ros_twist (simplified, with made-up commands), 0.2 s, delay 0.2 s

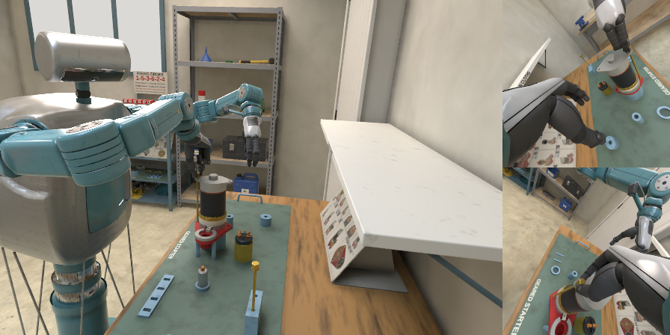R 416 22 1035, -1 -1 -100, 33 94 -1, 1, tips 15 35 123, 16 59 125, 7 44 69. L 545 171 1048, 1 0 -100, -34 94 0, 71, tips 16 -4 124, 24 -90 125, 7 -90 125. Base. Camera 689 -817 1327, -13 95 -30, 99 15 4

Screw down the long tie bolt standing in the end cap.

right_twist: {linear: {x: -0.001, y: -0.002, z: -0.001}, angular: {x: -0.03, y: 0.00, z: -2.20}}
right_gripper: {position: 0.000}
right_thumb: {thumb_x: 0.000, thumb_y: 0.000, thumb_z: 0.000}
right_index: {index_x: 0.000, index_y: 0.000, index_z: 0.000}
right_middle: {middle_x: 0.000, middle_y: 0.000, middle_z: -0.009}
left_twist: {linear: {x: 0.000, y: 0.000, z: 0.000}, angular: {x: 0.00, y: 0.00, z: 0.00}}
left_gripper: {position: 0.071}
left_thumb: {thumb_x: 0.000, thumb_y: 0.000, thumb_z: 0.000}
left_index: {index_x: 0.000, index_y: 0.000, index_z: 0.000}
left_middle: {middle_x: 0.000, middle_y: 0.000, middle_z: 0.000}
cmd_vel: {linear: {x: 0.000, y: 0.000}, angular: {z: 0.00}}
